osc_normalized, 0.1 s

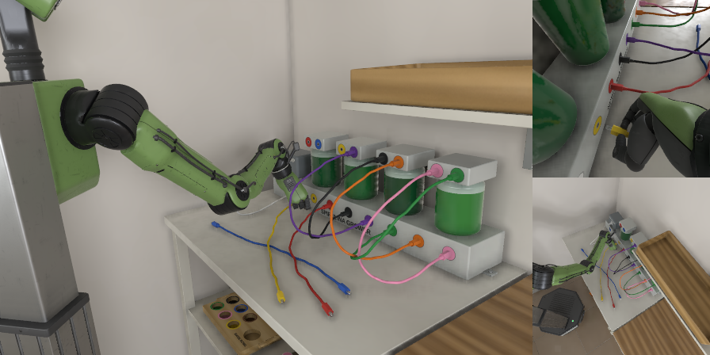R 619 -447 40, 65 -4 -76, -64 -57 -52, 2, tips 18 34 106, 19 57 107, 7 46 63, -10 44 55. Base. Camera -635 -637 508, 93 23 -28, 22 -97 -6

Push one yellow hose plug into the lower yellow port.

[0.003, -0.005, -0.001, 0.000, 0.000, 0.000, 1.00, -0.003, -0.025, 0.019, -0.006, 0.022, 0.019, 0.000, 0.000, -0.007, -0.006, 0.003, -0.006, 0.000, 0.000, 0.000]
